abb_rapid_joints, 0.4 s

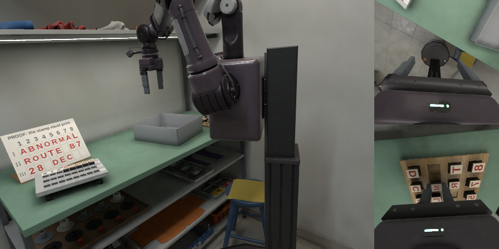R joints -56 122 -38 48 13 59 -122, 327 -781 38, -2 1 -100, -92 38 2, 26. L joints 166 9 -124 105 -49 68 -172, 375 7 343, 0 0 -100, 0 -100 0, 110. Torso joints 667. Base. Camera -109 905 469, 35 -89 -27, -94 -34 -8
T_ROB_R: MoveAbsJ [-55.9,121.5,-38.0,47.8,13.3,59.3,-121.6], vmax, fine, tool0;
T_ROB_R: g_MoveTo 25.5;
T_ROB_L: MoveAbsJ [166.1,9.4,-124.3,104.8,-48.9,67.6,-172.2], vmax, fine, tool0;
T_ROB_L: g_MoveTo 110.0;
Set_torso [666.7];
Set_base [0.0,0.0,0.0];

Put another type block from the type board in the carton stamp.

T_ROB_R: MoveAbsJ [-46.3,125.8,-45.8,51.7,13.8,62.2,-121.2], vmax, fine, tool0;
T_ROB_R: g_MoveTo 19.5;
Set_base [-0.1,0.0,0.0];
